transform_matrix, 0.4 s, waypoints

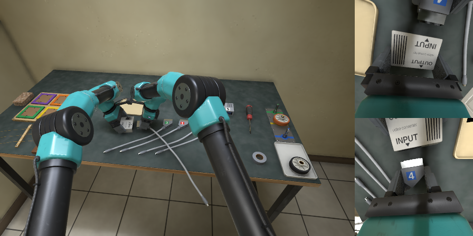R 775 -22 837, 7 38 -92, 98 -18 0, 46. L 809 83 823, -7 -40 -91, -98 18 0, 90. Camera 51 -19 1508, 72 -17 -67, -23 -97 0
right matrix: 0.162 0.984 0.069 0.775 0.907 -0.176 0.383 -0.022 0.389 0.000 -0.921 0.837; gripper: 0.046
left matrix: -0.161 -0.984 -0.071 0.809 -0.900 0.176 -0.398 0.083 0.404 0.000 -0.915 0.823; gripper: 0.090

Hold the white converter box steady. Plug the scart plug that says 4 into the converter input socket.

right matrix: 0.163 0.984 0.072 0.777 0.906 -0.178 0.383 -0.018 0.390 0.002 -0.921 0.830; gripper: 0.035
left matrix: -0.158 -0.985 -0.072 0.809 -0.901 0.173 -0.397 0.083 0.403 0.002 -0.915 0.822; gripper: 0.079
